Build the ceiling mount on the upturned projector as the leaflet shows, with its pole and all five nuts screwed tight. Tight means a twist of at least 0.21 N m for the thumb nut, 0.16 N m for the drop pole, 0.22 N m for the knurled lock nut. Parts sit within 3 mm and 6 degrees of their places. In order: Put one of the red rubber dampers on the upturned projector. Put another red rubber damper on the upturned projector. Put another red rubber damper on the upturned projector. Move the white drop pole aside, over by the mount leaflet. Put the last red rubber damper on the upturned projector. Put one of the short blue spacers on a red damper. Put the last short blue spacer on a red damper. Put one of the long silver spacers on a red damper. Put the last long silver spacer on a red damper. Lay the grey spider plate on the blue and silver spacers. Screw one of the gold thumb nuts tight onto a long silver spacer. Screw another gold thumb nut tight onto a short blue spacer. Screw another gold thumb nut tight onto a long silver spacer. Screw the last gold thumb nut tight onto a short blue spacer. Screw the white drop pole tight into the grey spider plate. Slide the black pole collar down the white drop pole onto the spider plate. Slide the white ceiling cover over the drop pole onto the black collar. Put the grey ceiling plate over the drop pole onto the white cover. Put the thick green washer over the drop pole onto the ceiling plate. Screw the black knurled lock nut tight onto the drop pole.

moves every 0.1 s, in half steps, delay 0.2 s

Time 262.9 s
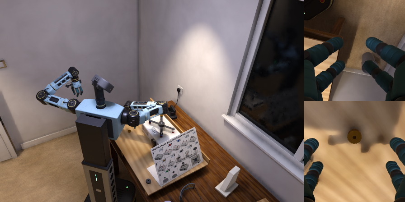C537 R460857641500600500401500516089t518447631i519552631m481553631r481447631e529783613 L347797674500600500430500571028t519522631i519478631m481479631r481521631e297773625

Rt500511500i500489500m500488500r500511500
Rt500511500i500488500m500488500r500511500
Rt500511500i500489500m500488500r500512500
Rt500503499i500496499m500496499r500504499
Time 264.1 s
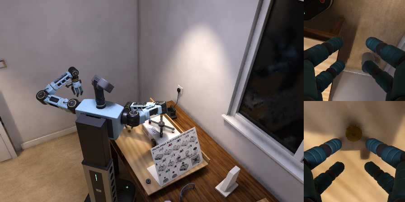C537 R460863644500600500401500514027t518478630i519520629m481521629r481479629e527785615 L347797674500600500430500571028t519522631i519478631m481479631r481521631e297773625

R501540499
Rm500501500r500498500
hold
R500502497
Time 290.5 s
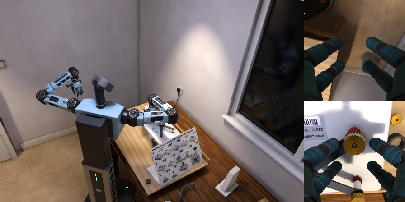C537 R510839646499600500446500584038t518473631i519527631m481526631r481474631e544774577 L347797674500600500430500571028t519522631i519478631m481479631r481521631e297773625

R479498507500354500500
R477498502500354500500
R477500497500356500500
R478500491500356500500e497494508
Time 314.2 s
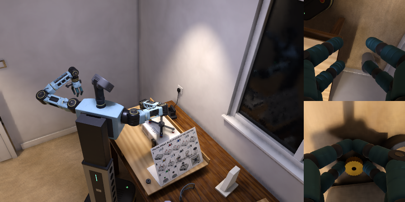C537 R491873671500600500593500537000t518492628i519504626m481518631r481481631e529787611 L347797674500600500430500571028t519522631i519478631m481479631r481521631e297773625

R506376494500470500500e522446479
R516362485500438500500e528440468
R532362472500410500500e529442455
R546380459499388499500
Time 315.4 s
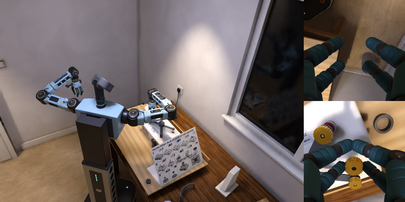C537 R511831654499600501481499598000t518492628i519504626m481518631r481481631e543772585 L347797674500600500430500571028t519522631i519478631m481479631r481521631e297773625

R578490431499376499500
R578492431499376499500
R579494429499376499500
R582494430499376499500
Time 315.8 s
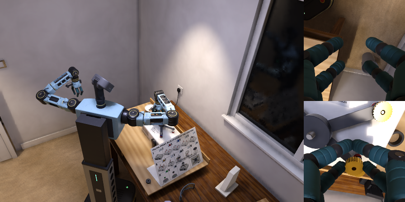C537 R524829644499600501422499563000t518492628i519504626m481518631r481481631e544773571 L347797674500600500430500571028t519522631i519478631m481479631r481521631e297773625

R584492428500376497500
R588492424500376497500e483510425
R591492421500376497500e482516426 Le501502504
R596496416500380497500e476518429
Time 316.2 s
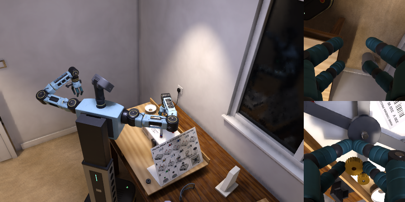C537 R537828633499600501400499498000t518492628i519504626m481518631r481481631e543775557 L347797674500600500430500571028t519522631i519478631m481479631r481521631e297773625

R595502417500386497500e477516439
R576522432499408499500
R552536453499434499500
R526534475499462499500
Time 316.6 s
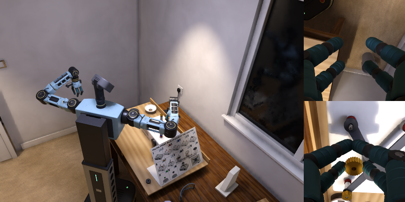C537 R553828620499600501422500437000t518492628i519504626m481518631r481481631e540777545 L348797674500600500430500571028t519522631i519478631m481479631r481521631e297773625

hold
hold
hold
hold
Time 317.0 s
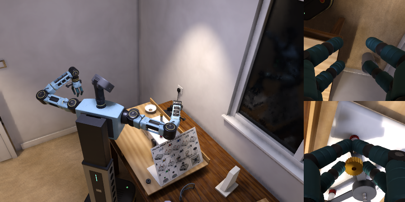C537 R557833616500600500438500421000t518492628i519504626m481518631r481481631e538778542 L348797674500600500430500571028t519522631i519478631m481479631r481521631e297773625

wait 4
R497498500
hold
hold
hold
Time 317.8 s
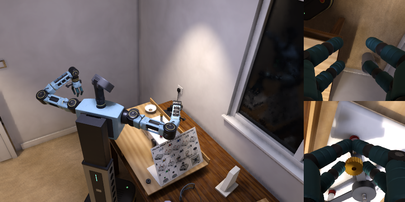C537 R557833616500600500438500421000t518492628i519504626m481518631r481481631e538778542 L348797674500600500430500571028t519522631i519478631m481479631r481521631e297773625

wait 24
R500500497
R503502494
R504506493
R506506492
R507506490
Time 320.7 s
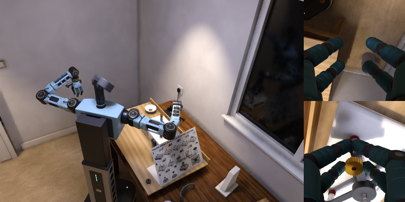C537 R558833616500600500438500421000t518492628i519504626m481518631r481481631e538778542 L348797674500600500430500571028t519522631i519478631m481479631r481521631e297773625

R507506490
R507508490
R504510493
R502510496
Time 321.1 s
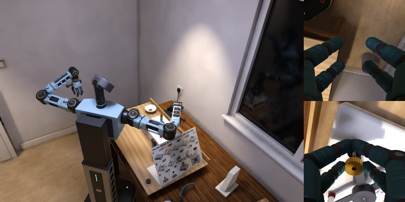C537 R559834614500600500438500421000t518492628i519504626m481518631r481481631e538778541 L348797674500600500430500571028t519522631i519478631m481479631r481521631e297773625

R500512497
R499512499
R497512497
R497512497
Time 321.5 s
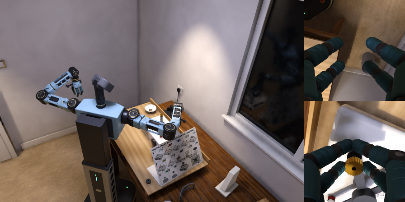C537 R559836614500600500438500421000t518492628i519504626m481518631r481481631e538778541 L348797674500600500430500571028t519522631i519478631m481479631r481521631e297773625

R497512497
R499512499
Rm500477490
hold
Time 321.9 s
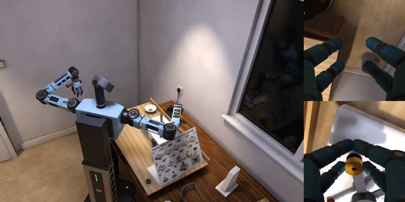C537 R559838614500600500438500421000t518492628i519504626m481518631r481481631e538778541 L348797674500600500430500571028t519522631i519478631m481479631r481521631e297773625

R499498499
hold
hold
R499500499
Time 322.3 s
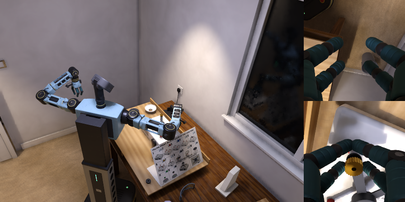C537 R559838614500600500438500421000t518492628i519504626m481518631r481481631e538778541 L347797674500600500430500571028t519522631i519478631m481479631r481521631e297773625

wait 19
R497500500
R494500503501498499500t500501499i500497498m500482493r500518493
R491500505t500492502i500509503m500495498r500506498
R484500510500492500500t500483504i500521505m500506500r500495500
R464498520500466500500t500484503i500522504m500509500r500493500
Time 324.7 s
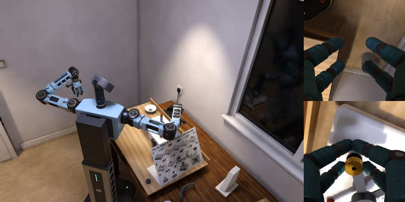C537 R559838614500600500439500421000t518491628i519504626m481518631r481480631e538778541 L348797674500600500430500571028t519522631i519478631m481479631r481521631e297773625

R444498529499440499500m500509500r500493500
R450496523499444499500m500505500
R470498512r500499500
Rt500499500
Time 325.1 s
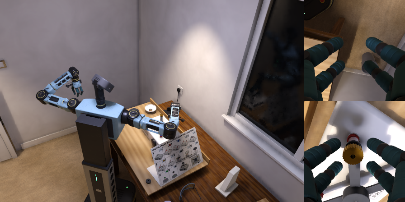C537 R553838618501600500456500410034t518475631i519525631m481526631r481474631e538777542 L347797674500600500430500571028t519522631i519478631m481479631r481521631e297773625

R499500499501496501500m500499500
hold
hold
hold
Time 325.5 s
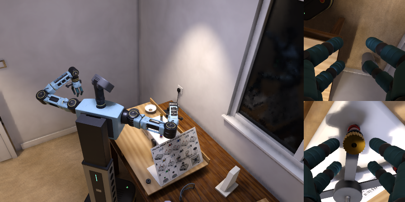C537 R551838619501600500465500406037t518473631i519527631m481527631r481473631e539777543 L347797674500600500430500571028t519522631i519478631m481479631r481521631e297773625

R497498500500502500500t500512500i500489500m500489500r500512500
Rm500488500
R497498500500504500500t500511500i500489500m500489500r500511500
R499500499500510500500t500502498i500496498m500497498r500503498
R501500504500546500500t500509496i500485494m500490495r500511495
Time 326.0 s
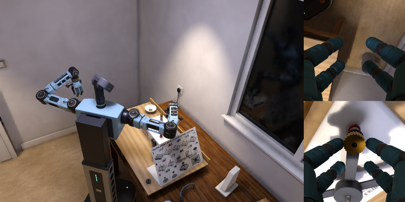C537 R551838619500600500464500407024t518480632i519521631m481519631r481481631e539777543 L347797674500600500430500571028t519522631i519478631m481479631r481521631e297773625

R505500509501586501500t500515492i500476489m500481490r500519490
R511498512501620501500t500517492i500476489m500481490r500519490
R517498512500636500500t500520492i500474488m500485493r500514492
R518498507500642500500m500488494r500512494
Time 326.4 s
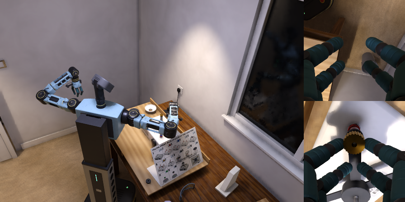C537 R551838620500600500446500416022t518481631i519519630m481508627r481493627e539777544 L348797674500600500430500571028t519522631i519478631m481479631r481521631e297773625

R521498505500646500500e503502514
R520498500500646500500t500519493m500488494e501504507
R521498496500646500500e501504504
R519498490500646500500e499504499
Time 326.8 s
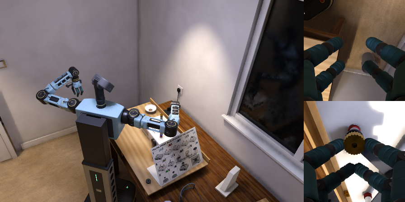C537 R555839622500600500403500477021t518482630i519519630m481506626r481494626e540776546 L348797674500600500430500571028t519522631i519478631m481479631r481521631e297773625

R517498486500646500500e497504494
R514498483500646500500
R512498480500646500500
R506498477500646500500
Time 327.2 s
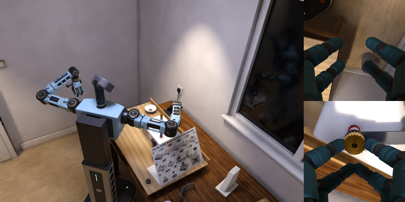C537 R558839621500600500417499556021t518482630i519519630m481506626r481494626e540777546 L348797674500600500430500571028t519522631i519478631m481479631r481521631e297773625

R502498476500646500500
R499498476500646500500e490506481
R493498476500646500500e491508479
R489498477500644500500e491506479
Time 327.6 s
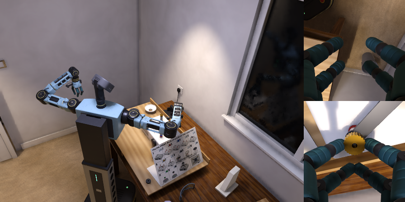C537 R560839618500600500484500599021t518482630i519519630m481506626r481494626e539777544 L348797674500600500430500571028t519522631i519478631m481479631r481521631e297773625

R485498478500644500500e490504481
R481498483500646500500e492502483
R479498487500646500500e492502483
R476500490501646501500e493504487
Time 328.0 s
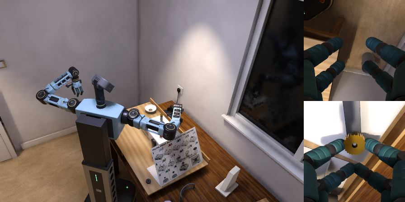C537 R559839614500600500561500580021t518482630i519519630m481506626r481494626e538778541 L348797674500600500430500571028t519522631i519478631m481479631r481521631e297773625

R476500495501646501500e496502493
R475500499501646501500t501518493i499473488e496506493
R476498504500646500500
R477498508500646500500
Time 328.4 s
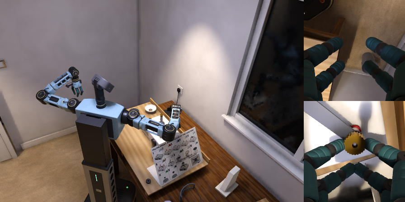C537 R556839612500600500599500510021t518482630i519519630m481506626r481494626e537778538 L348797674500600500430500571028t519522631i519478631m481479631r481521631e297773625

R480500514500646500500
R483500517501646501500i499473487r500513493
R487500518501638501500i499473487e507502516
R493498513501600501500i499473487
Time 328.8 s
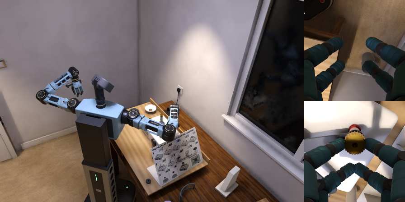C537 R552839613501600500575500434021t518482630i519519631m481506626r481494626e537778539 L347797674500600500430500571028t519522631i519478631m481479631r481521631e297773625

R496498507500556500500i499473487
Ri499473487
Rt500515495i499476490m500491496r500509496
Rt500510497i499484494m500498499r500502499
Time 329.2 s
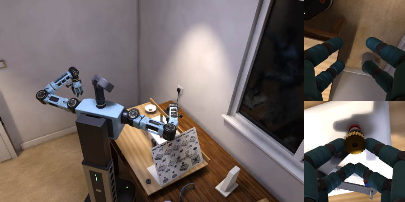C537 R551839616500600500523500403021t519482630i519519631m481506626r481495626e538778541 L348797674500600500430500571028t519522631i519478631m481479631r481521631e297773625

Rt500508498i499487496m500501501r500499501
Rt500504499i499493498
R500500497500498500500t500501500i500499500m500499500r500501500
R500500494500474500500t500498500i500502500m500501499r500499499
R503500486500432500500t500496499i500504499m500503499r500497499
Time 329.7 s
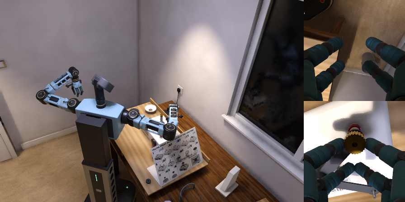C537 R551839616500600500521500402023t518481631i519520631m481507628r481493628e538778541 L348797674500600500430500571028t519522631i519478631m481479631r481521631e297773625

R507500482500392500500t500492499i500508499m500512501r500488501
R512498480500368500500t500493500i500507500m500514503r500486503
R516498482500360500500t500497500i500502500m500513503r500486503e493504487
R519498485500356500500t500500501m500509503r500491503e496504493
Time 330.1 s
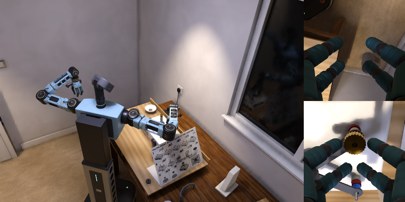C537 R551839614500600500556500417035t518475630i519526630m481514628r481486628e537778540 L347797674500600500430500571028t519522631i519478631m481479631r481521631e297773625

R520498489500356500500i500499501m500506502r500494502e499504499
R523500495500354500500m500504501e501498501
R521500499500354500500e503500506
R521498505500354500500
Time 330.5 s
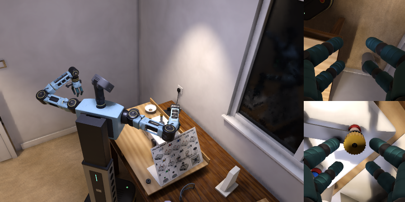C537 R555839612500600500598500483037t518474631i519527631m481525631r481475631e536778538 L347797674500600500430500571028t519522631i519478631m481479631r481521631e297773625

R520498509501354499500r500499500
R517498512501354499500
R514498514501354499500
R511498517500356500500
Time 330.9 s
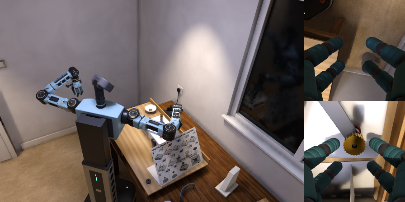C537 R558839613500600500580500560037t518474631i519527631m481526631r481474631e537778540 L348797674500600500430500571028t519522631i519478631m481479631r481521631e297772625

R505498520499356499500e508502523
R501500521499356499500
R497498523501354499500
R492498521500354500500
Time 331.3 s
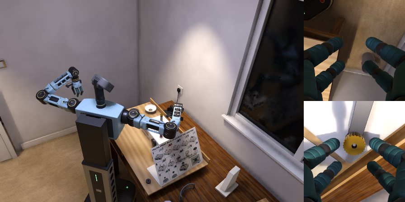C537 R560839617500600500511500599037t518474631i519527631m481526631r481474631e539777543 L348797674500600500430500571028t519522631i519478631m481479631r481521631e297772625

R487498518500354500500
R484498515500354500500
R481498512501354499500
R477498508501354499500
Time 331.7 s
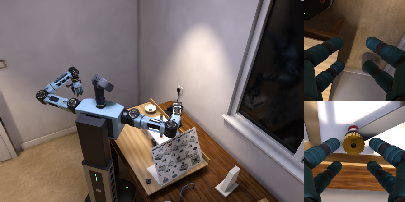C537 R559838620500600500435500576037t518474631i519527631m481526631r481474631e540777546 L348797674500600500430500571028t519522631i519478631m481479631r481521631e297772625

R476498504501356499500e499504501
R476500498500356500500e499504499
R477498494500356500500e497506494
R478498491500354500500e496502490
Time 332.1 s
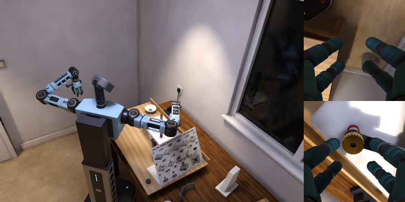C537 R555838622500600500400500505037t518474631i519527631m481526631r481474631e540776547 L347797674500600500430500571028t519522631i519478631m481479631r481521631e297773625

R479498487500354500500e495502486
R482500481500354500500e493504484
R486500483500380500500
R493500487500422500500
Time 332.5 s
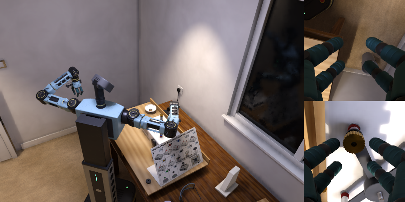C537 R552838620500600500428500430037t518474631i519527631m481526631r481474631e540777545 L348797674500600500430500571028t519522631i519478631m481479631r481521631e297773625

R496498493
hold
hold
hold
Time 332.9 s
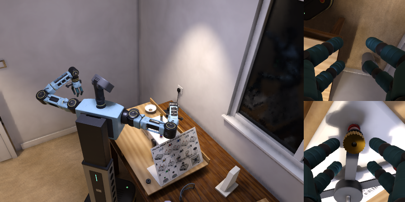C537 R551838619500600500465500406037t518474631i519527631m481526631r481474631e539777543 L347797674500600500430500571028t519522631i519478631m481479631r481521631e297773625

R499500499500502500500t500507500i500493500m500494500r500506500
Rt500513500i500487500m500488500r500512500
R500500500500504500500i500487500m500488500r500512500
R500498500500512500500t500502499i500496499m500497499r500504499
R503500503500546500500t500508495i500487493m500491495r500510495
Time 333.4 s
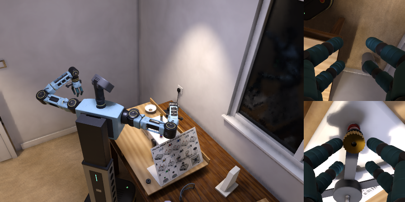C537 R551838619500600500465500406026t518480632i519521632m481521631r481478631e539777543 L347797674500600500430500571028t519522631i519478631m481479631r481521631e297773625

R508500509501586499500t500514493i500477489m500483491r500517491
R512500513501620499500t500517492i500475487m500480490r500519489
R517498512500636500500t500519492i500473487m500484492r500515492
R520498509500642500500m500488495r500512495
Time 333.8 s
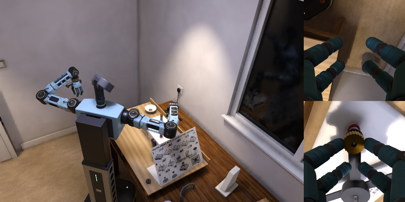C537 R551839620500600500446500416022t518481631i519519631m481509627r481491627e539777544 L347797674500600500430500571028t519522631i519478631m481479631r481521631e297773625

R521498505500646500500i500473488
R523498500500646500500r500512494e501504507
R523496495501646499500e498504504
R521498491500646500500e499506499
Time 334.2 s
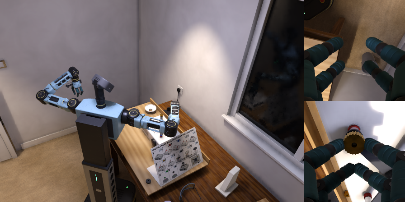C537 R554839622500600500403500477021t518482630i519518631m481506626r481494626e540776547 L348797674500600500430500571028t519522631i519478631m481479631r481521631e297773625

R517498486500646500500
R516498482500646500500
R512498478500646500500
R508498476500646500500
